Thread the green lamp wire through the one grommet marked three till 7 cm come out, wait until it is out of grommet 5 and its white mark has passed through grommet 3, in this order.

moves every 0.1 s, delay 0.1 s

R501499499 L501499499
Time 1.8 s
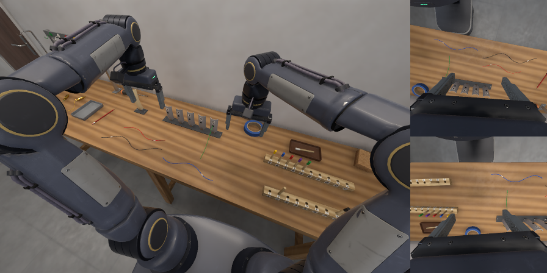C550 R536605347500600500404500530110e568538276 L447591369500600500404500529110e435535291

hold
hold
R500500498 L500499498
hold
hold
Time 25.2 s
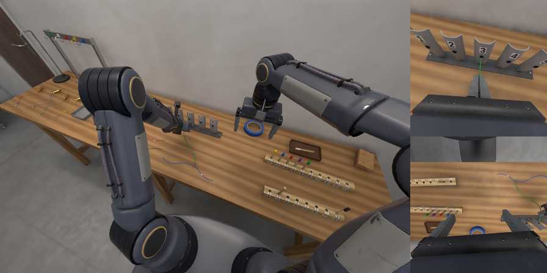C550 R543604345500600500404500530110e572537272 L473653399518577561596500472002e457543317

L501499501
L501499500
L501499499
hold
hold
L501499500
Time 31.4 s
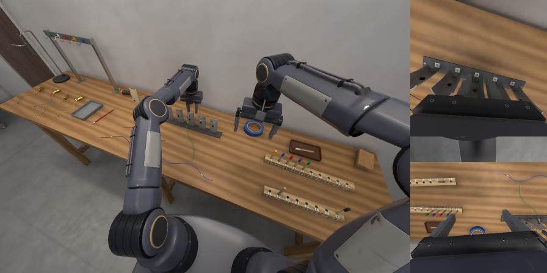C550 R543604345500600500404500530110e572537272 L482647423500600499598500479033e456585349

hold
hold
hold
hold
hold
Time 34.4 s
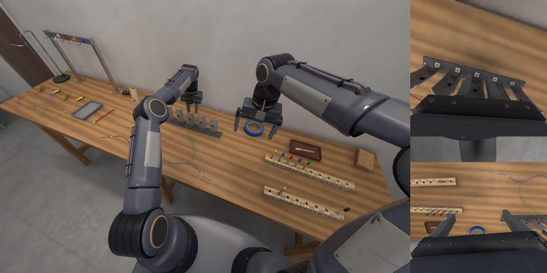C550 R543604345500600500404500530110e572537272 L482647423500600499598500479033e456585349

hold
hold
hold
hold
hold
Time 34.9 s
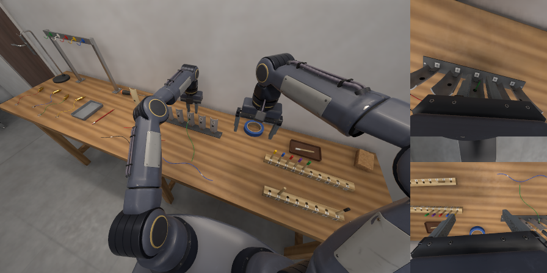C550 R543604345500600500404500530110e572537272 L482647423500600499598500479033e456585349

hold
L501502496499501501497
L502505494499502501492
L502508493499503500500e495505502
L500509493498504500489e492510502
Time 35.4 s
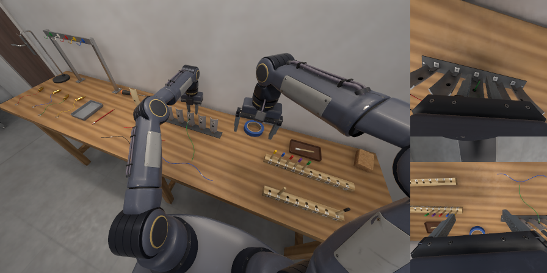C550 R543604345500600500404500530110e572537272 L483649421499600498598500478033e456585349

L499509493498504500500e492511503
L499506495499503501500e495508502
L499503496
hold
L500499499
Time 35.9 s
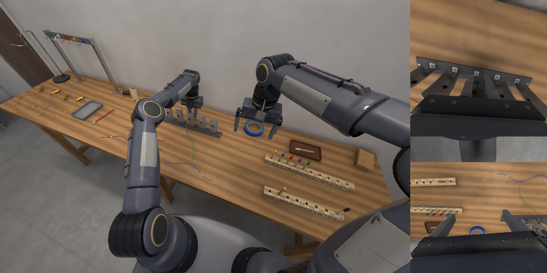C550 R543605345500600500404500530110e572537272 L482653419498600495596500472022e452588350

L500499499500500500478
hold
hold
hold
hold
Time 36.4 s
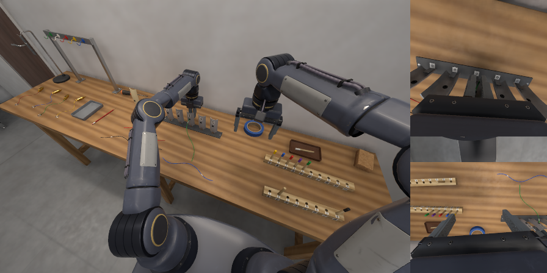C550 R543605345500600500404500530110e572537272 L482653419498600495596500472010e452588350

hold
hold
hold
L501499500
L502500505503500499500
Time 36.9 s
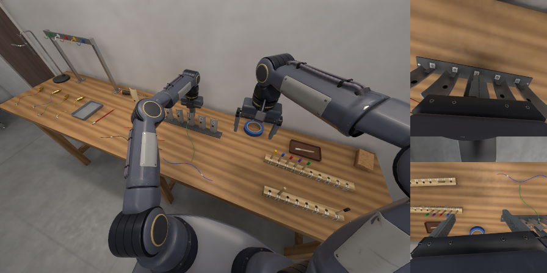C550 R543605345500600500404500530110e572537272 L482653419498600495596500472000e452588350

L503500511506500498500
L505499516509500497500
L506500520511500497500
L506500519511500497500
L504499514508500497500
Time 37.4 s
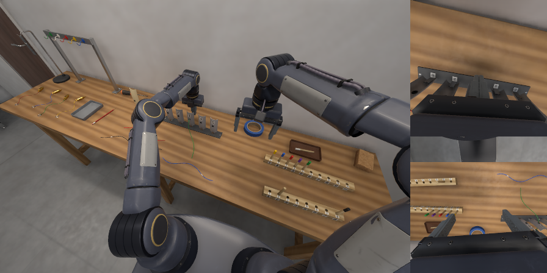C550 R543605345500600500404500530110e572537272 L484653427502600507596500472000e452589350

L502498507
L501499501502500500500
hold
hold
hold
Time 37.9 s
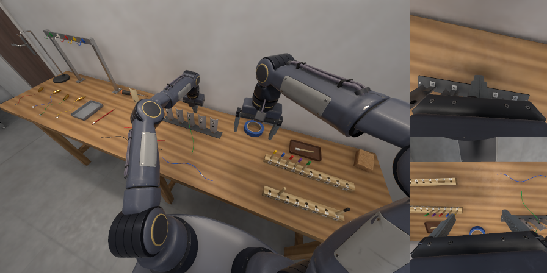C550 R543605345500600500404500530110e571537272 L485653431504599515596500472000e451589350

hold
hold
hold
hold
hold
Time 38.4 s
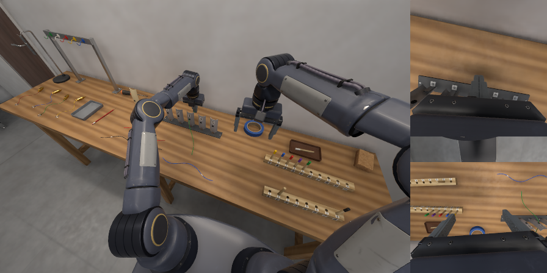C550 R543605345500600500404500530110e572537272 L485654431504599515596500472000e451589350

hold
hold
hold
hold
hold
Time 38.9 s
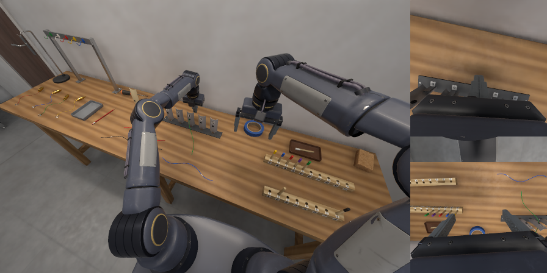C550 R543605345500600500404500530110e572537272 L485654431504599515596500472000e451589350

hold
hold
hold
hold
hold
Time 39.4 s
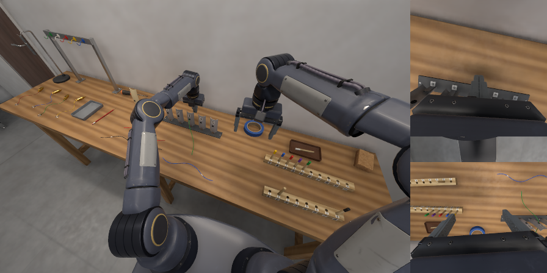C550 R543605345500600500404500530110e572537272 L485654431504599515596500472000e451589350

hold
hold
hold
hold
hold
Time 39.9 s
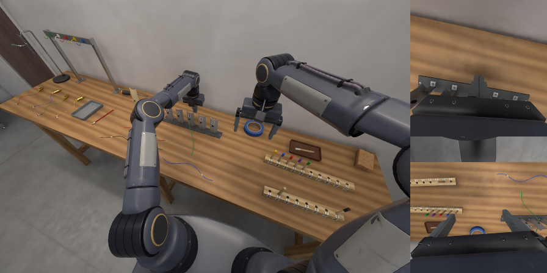C550 R543605345500600500404500530110e572537272 L485654431504599515596500472000e451589350

hold
hold
hold
L500499499500500500530
hold
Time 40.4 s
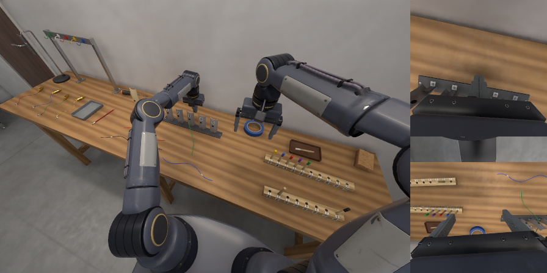C550 R543605345500600500404500530110e572537272 L485654431504599515596500472000e451589350

hold
hold
hold
hold
L500497498500499500504
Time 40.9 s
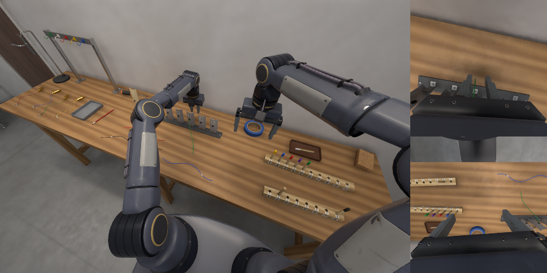C550 R543605345500600500404500530110e572537272 L485654431504599515596500472030e451589350

L500489499501498500500
L500478498502497499515
L498463491503495499500
L494452484504494499515
L491454477504495499500
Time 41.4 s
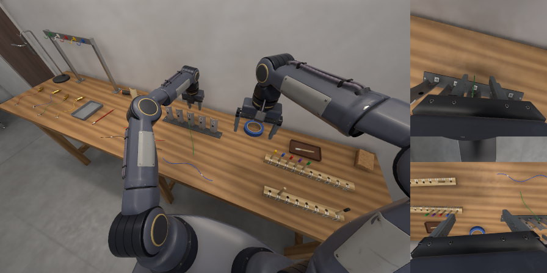C550 R544608341500600500405500530110e572540268 L487647426504598518597500477049e450585345

L489460473505496499507e473466475
L491474475
L493484481502500500500
L497492489
hold
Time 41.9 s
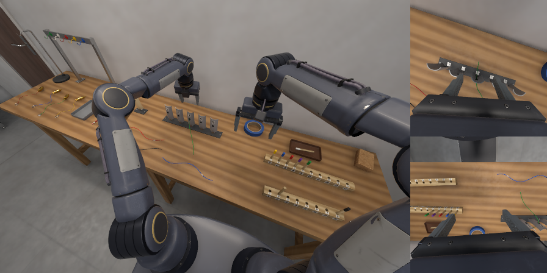C550 R543604345500600500404500530110e572537272 L480626418504597525599500483070e437565336

L500499499
hold
hold
hold
hold
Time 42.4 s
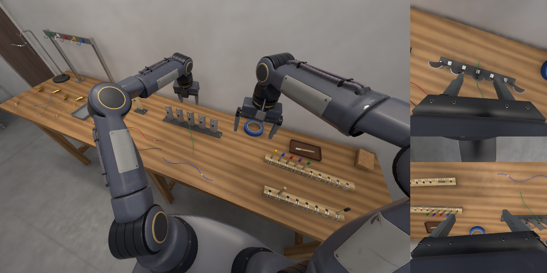C550 R543604345500600500404500530110e572537272 L480626417504597525598500483070e437565335

hold
hold
hold
hold
hold
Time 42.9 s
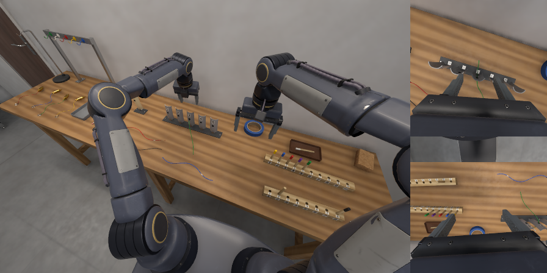C550 R543604345500600500404500530110e572537272 L480626417504597525598500483070e437565335

hold
hold
hold
hold
hold
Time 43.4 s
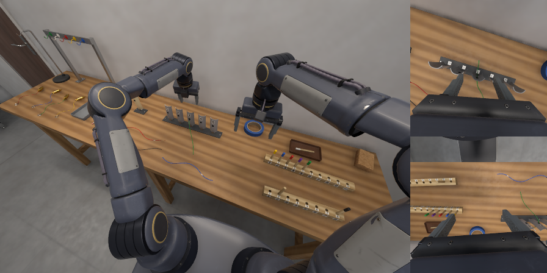C550 R543604345500600500404500530110e572537272 L480626417504597525598500483070e437565335

hold
hold
hold
hold
hold
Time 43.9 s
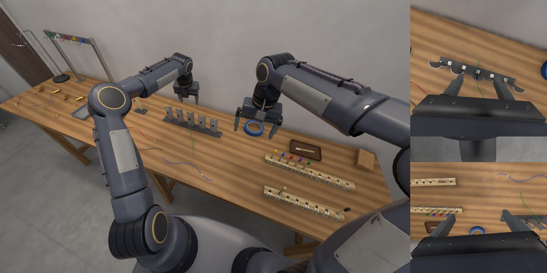C550 R543604345500600500404500530110e572537272 L480626417504597525598500483070e437565335

hold
hold
hold
hold
hold
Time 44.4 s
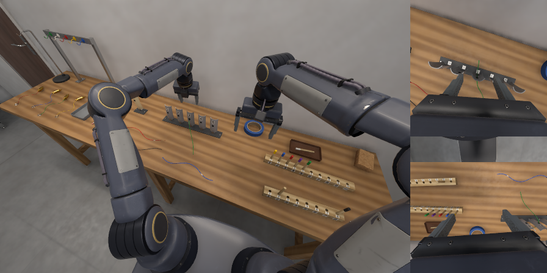C550 R543604345500600500404500530110e572537272 L480626417504597525598500483070e437565335

hold
hold
hold
hold
hold
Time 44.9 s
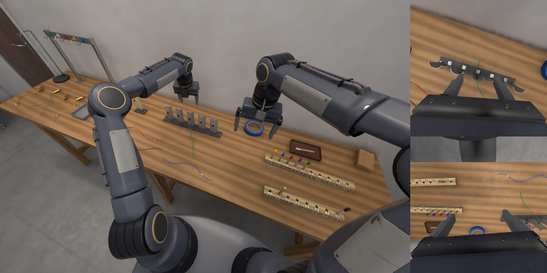C550 R543604345500600500404500530110e572537272 L480626417504597525598500483070e437565335

hold
hold
hold
hold
hold
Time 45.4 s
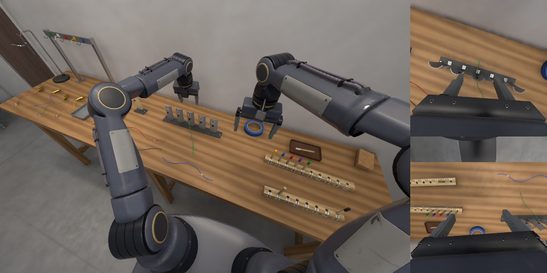C550 R543604345500600500404500530110e572537272 L480626417504597525598500483070e437565335

hold
hold
hold
hold
hold
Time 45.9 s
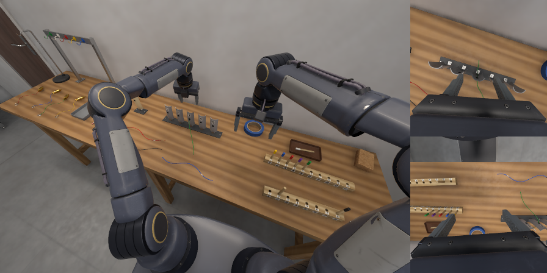C550 R543604345500600500404500530110e572537272 L480626417504597525598500483070e437565335

hold
hold
hold
hold
hold
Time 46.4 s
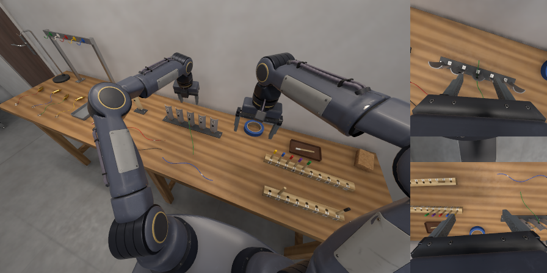C550 R543604345500600500404500530110e572537272 L480626417504597525598500483070e437565335

done
